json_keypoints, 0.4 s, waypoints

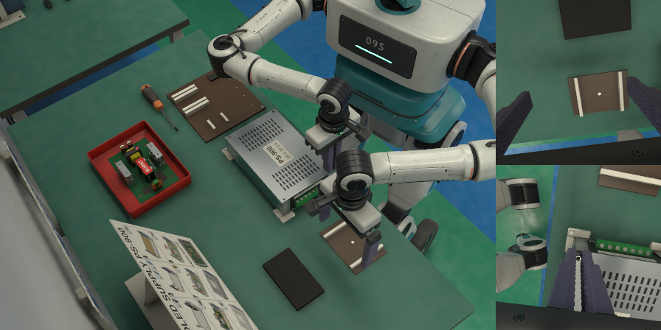R 336 24 89, 0 0 -100, 97 -23 0, 8. L 519 191 167, 0 0 -100, -26 -97 0, 128. Base. Camera 1035 475 1267, -40 -43 -81, -65 75 -8
{"right": {"points": [335.8, 23.5, 209.2, 322.3, 27.0, 89.2, 349.2, 20.6, 89.2]}, "left": {"points": [518.9, 191.3, 287.2, 499.9, 119.8, 167.3, 537.8, 262.8, 167.2]}, "base": [0.0, 0.0, 0.000]}

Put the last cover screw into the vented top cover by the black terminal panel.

{"right": {"points": [338.6, 23.3, 209.2, 328.6, 25.5, 89.2, 348.4, 20.8, 89.2]}, "left": {"points": [518.9, 191.2, 287.3, 500.0, 119.7, 167.3, 537.9, 262.7, 167.3]}}
